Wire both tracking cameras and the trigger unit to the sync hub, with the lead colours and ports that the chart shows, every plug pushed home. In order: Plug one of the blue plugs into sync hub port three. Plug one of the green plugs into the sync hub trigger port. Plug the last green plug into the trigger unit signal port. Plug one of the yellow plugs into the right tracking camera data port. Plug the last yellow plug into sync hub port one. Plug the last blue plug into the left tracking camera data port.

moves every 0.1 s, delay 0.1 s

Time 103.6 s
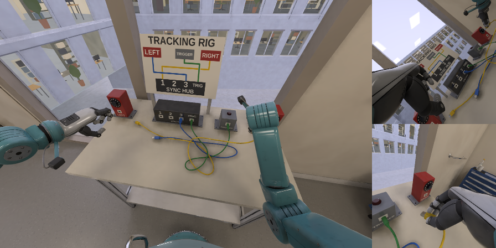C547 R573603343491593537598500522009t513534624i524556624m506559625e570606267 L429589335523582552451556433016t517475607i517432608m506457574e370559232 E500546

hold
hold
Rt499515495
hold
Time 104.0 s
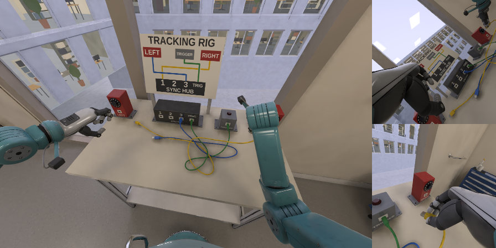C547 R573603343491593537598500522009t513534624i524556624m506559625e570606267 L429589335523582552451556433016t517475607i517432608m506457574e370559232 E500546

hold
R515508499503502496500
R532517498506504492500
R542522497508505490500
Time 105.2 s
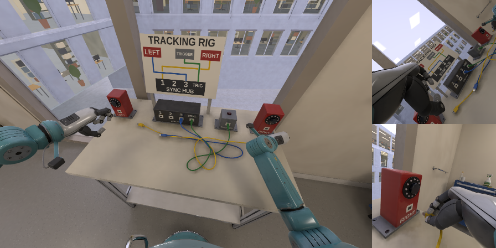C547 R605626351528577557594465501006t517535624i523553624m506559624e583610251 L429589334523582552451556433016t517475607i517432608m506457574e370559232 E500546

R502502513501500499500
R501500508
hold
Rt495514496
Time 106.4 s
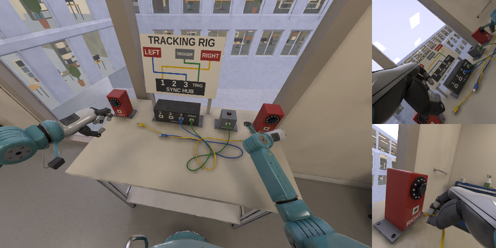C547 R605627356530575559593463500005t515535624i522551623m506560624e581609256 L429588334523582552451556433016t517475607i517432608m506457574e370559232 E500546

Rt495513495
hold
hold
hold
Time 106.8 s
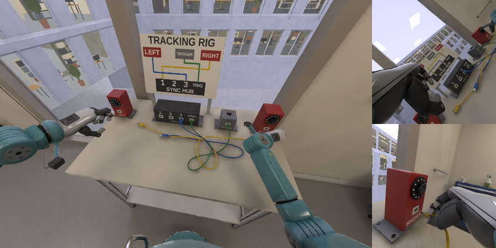C547 R605627356530575559593463500006t512535624i522551622m506561625e581609256 L429588334523582552451556433016t517475607i517432608m506457574e370559232 E500546

hold
hold
Rt500513496
hold
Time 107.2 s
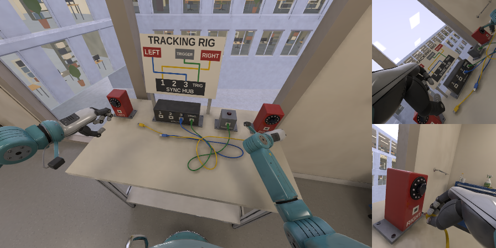C547 R605627356530575559593463500006t512535624i522551622m506561625e581609256 L429588334523582552451556433016t517475607i517432608m506457574e370559232 E500546

hold
R497501497501495502500
R492502494503489504500
R489502491504485505500
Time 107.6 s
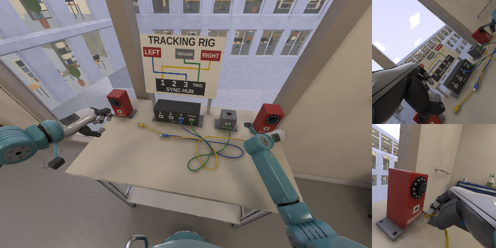C547 R604628355523575562594466506006t512535624i522551622m506561625e583610252 L429589334523582552451556433016t517475607i517432608m506457574e370559232 E500546

R488502491504483505500e521499472
R488503491504483505500
R489504492503483506500
R489506492503484506500
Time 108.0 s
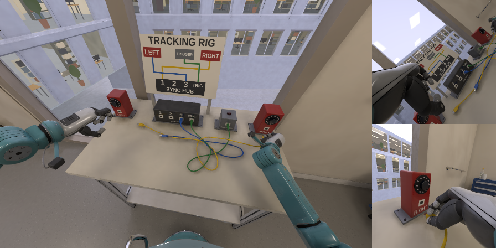C547 R598629352504573569592471525006t512536624i522551622m506561625e590610243 L429589334523582552451556433016t517475607i517432608m506457574e369559232 E500546

R490507492504484506500t501513496m500489496
R491510492504483506500
R493511493504483505500
R496513494503486504500
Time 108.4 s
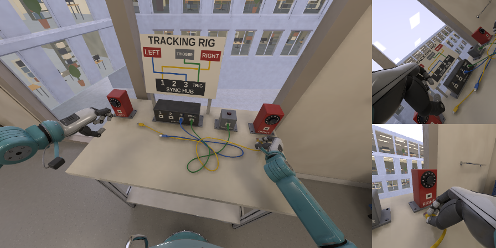C547 R593632348481568570586477546006t513536624i522551622m506561625e598607233 L429589335523582552451556433016t517475607i517432608m506457574e370559232 E500546

R498513496502490504500e513492492
R498512497501494503500e507496495
R498509497e500500497
R499506498e498501498
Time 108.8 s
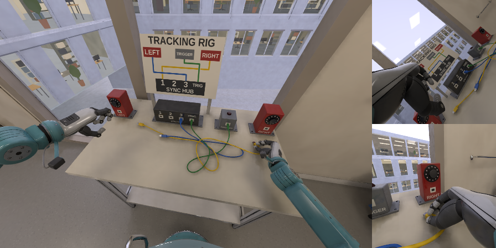C547 R591638346469565569580479556006t513536624i522551622m506561625e603604229 L429589334523582552451556433016t517475607i517432608m506457574e369559232 E500546

hold
R500501500500500500500t500512496
Rt500507497i501502501m499491496
Rt500503499i501503502m500494498
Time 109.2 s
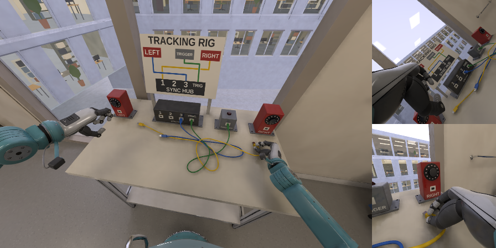C547 R591638346469565569580479556006t514535624i522551623m506561625e603604229 L429589335523582552451556433016t517475607i517432608m506457574e370559232 E500546

Rt500502500i500501501m500497499
Rt500501500i499499499m500501500
Rt499501499i499499498m500502500
Rt499500499i500501499m500503500
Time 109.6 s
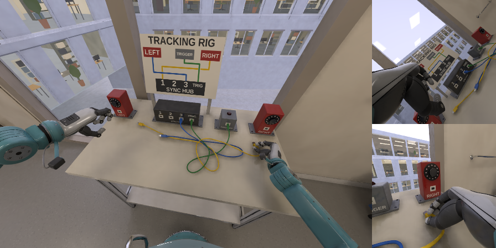C547 R591638346469565569580479556009t515533625i522552623m506561625e602604229 L429589335523582552451556433016t517475607i517432608m506457574e370559232 E500546

Rt499499499i500503500m500503500
Rt499497500i500505501m500504501
Rt500491500i501513502m500509500
Rt500491500i501516503m500509500
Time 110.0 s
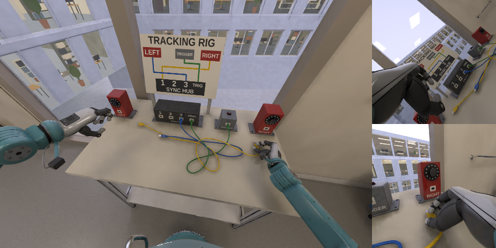C547 R591638346469565569580479556015t514531624i522556623m506566626e603604229 L429589335523582552451556433016t517475607i517432608m506457574e370559232 E500546

Rt501492499i502517502m500506499
Rt501497500i501511501m500501500
Rt501500500i500502500m500498500
Ri500496500m500497500
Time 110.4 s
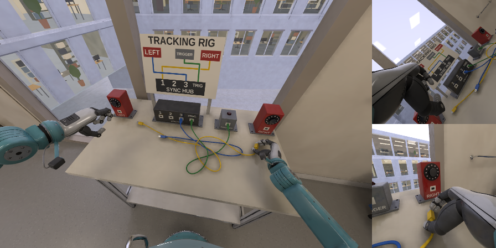C547 R591638346469565569580479556036t515522624i524574625m506572625e603604229 L429589335523582552451556433016t517475607i517432608m506457574e370559232 E500546

Rt500502500i500497500
Rt500503500i499500500
Rt500510498i499498499m500496499
Rt499500500i500500501m500500501
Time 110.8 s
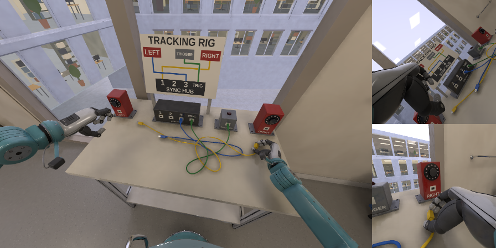C547 R591638346469565569580479556031t516525624i523571625m506570625e603604229 L429589335523582552451556433016t517475607i517432608m506457574e370559232 E500546

Rt500504499i500497500m500497499
R499500500t500508498i500494499m500495498
Rt500511497i500493498m500494498
Rt500507498i500496499
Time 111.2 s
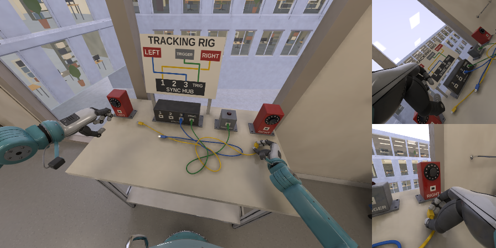C547 R591638346469565569580479556018t516533622i523566624m506565624e602605229 L429589335523582552451556433016t517475607i517432608m506457574e370559232 E500546

Rt499498501i500500501m500500501
Ri500501501m500501501
hold
Ri500499500m500500501
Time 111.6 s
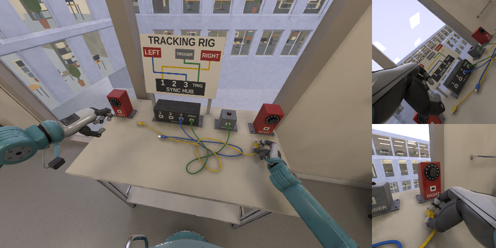C547 R591638346469565569580479556020t516531623i524566625m506565625e602605229 L429589335523582552451556433016t517475607i517432608m506457574e370559232 E500546

hold
R500499500t500499500
R500494501498503501500
R500491501495506503500t500499501
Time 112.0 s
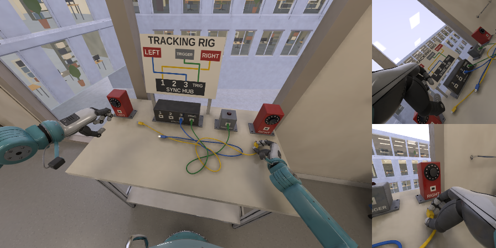C547 R591638346469565569581480555020t516530624i524565625m506565625e602605229 L429589335523582552451556433016t517475607i517432608m506457574e370559232 E500546

R500492501491510505500
R500495500489512505500
R499496501489512506500m500499500
R499496501488512506500t500496500i500503500m500503500
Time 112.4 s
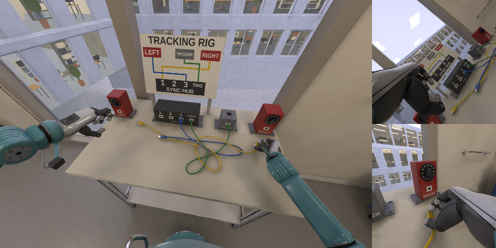C547 R591635346475572564589492544021t516530624i524565625m506565625e602605233 L429589335523582552451556433016t517475607i517432608m506457574e370559232 E500546

R499496501488513506500e491503522
R499496501488513506500i500503500
R500496501489513506500
R500496501489513506500m500501500
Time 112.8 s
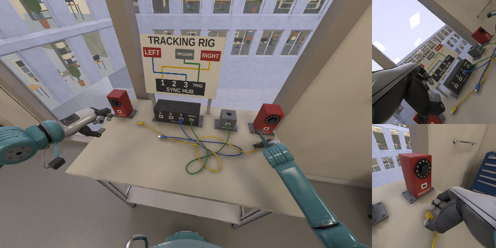C547 R591634346479581554597509524027t515526624i524568625m506568625e596607245 L429589335523582552451556433016t517475607i517432608m506457574e370559232 E500546

R500496501488513505500
R500496501488512505500
R500496501488512506500
R500496501489513506500
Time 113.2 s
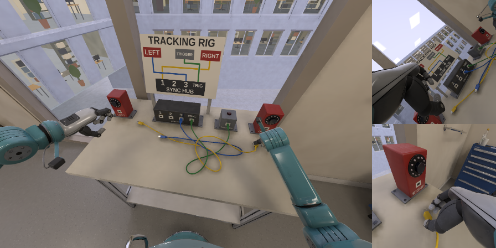C547 R591632346481588545598518506028t515526624i524568625m506568625e591607253 L429589335523582552451556433016t517475607i517432608m506457574e370559232 E500546

R500496501489513506500
R500497501488513506500
R501497501488513506500
R501497500490511505500
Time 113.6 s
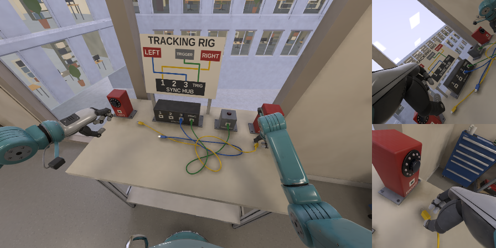C547 R591631346481593533595526482028t515526624i524568625m506568625e585604265 L429589335523582552451556433016t517475607i517432608m506457574e370559232 E500546

R500498500494506503500
hold
hold
R501505503497506501500
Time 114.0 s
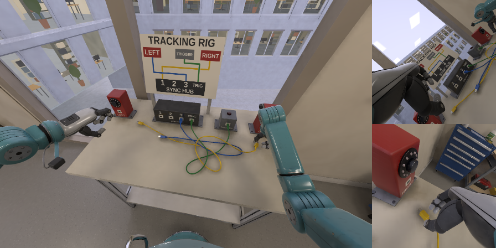C547 R591630346479594527592528473028t515526624i524568625m506568625e583602271 L429589335523582552451556433016t517475607i517432608m506457574e370559232 E500546

R501510507494513503500
R501513507492514504500
R501514505493512503500
R501512502496507502500
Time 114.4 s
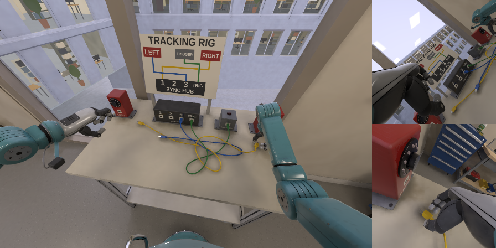C547 R591635348479595522585528456028t515526624i524568625m506569625e579599277 L429589334523582552451556433016t517475607i517432608m506457574e370559231 E500546

R500509501
hold
hold
hold
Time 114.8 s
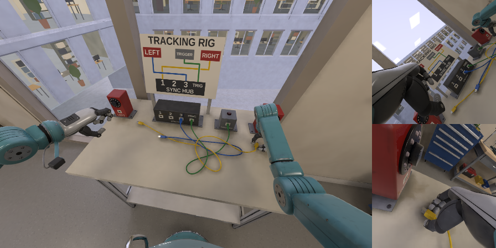C547 R591638349479596521583529452028t515526624i524568625m506568625e578597279 L429589335523582552451556433016t517475607i517432608m506457574e370559232 E500546

Rt500505500i500496500m500495500
hold
Rt500505500i500496500m500495500
Rt500504500i500495500m500495500
Rt500504500m500495500
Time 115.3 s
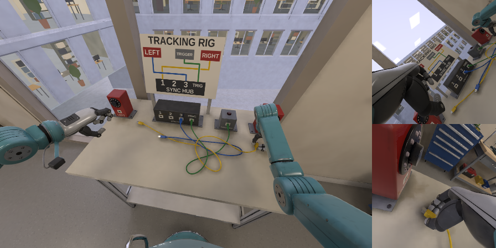C547 R591638349479596521583528452017t516531624i524563625m506563625e578597279 L429589335523582552451556433016t517475607i517432608m506457574e370559232 E500546

Rt499504500i500495500m500495500
Rt499504500i500495500m500495500
Rt499500500i500500499m500495500
Rt501504499i500499499m500498499
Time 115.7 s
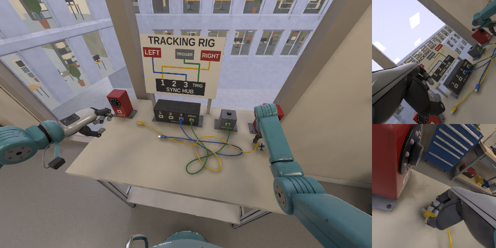C547 R591638349479596521583528452012t515533625i524560626m506558626e578597279 L429589335523582552451556433016t517475607i517432608m506457574e370559232 E500546

Rt501511496i499496498m500497497
Rt502517494i499493498m499495496
Rt501517494i499492498m499493497
Rt501515495m499493497
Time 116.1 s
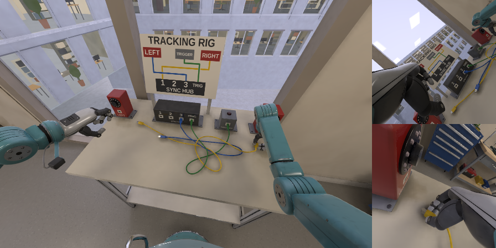C547 R591638349479596521583528452009t515535624i524560625m506558625e578597279 L429589335523582552451556433016t517475607i517432608m506457574e370559232 E500546

hold
hold
R500491501
R499481502502500499500e476502505
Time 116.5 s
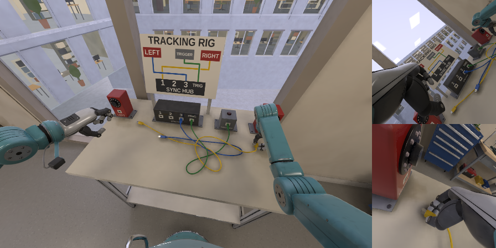C547 R591638348479596520583528452009t515535624i524559625m506558625e578597279 L429589335523582552451556433016t517475607i517432608m506457574e370559232 E500546

R500481499508499499500e468511494
R499488494513497498500e481518480
R500489494517496497500e495520472
R500489495518495497500
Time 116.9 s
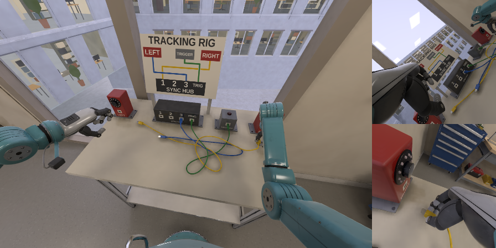C547 R591630348480592533585533459009t515535624i524559625m506558625e570601276 L429589335523582552451556433016t517475607i517432608m506457574e370559232 E500546

R499489496519495498500
R499490496518495499500e505515469
R501490495516493502500e518511470
R502490495515490506500e528507471
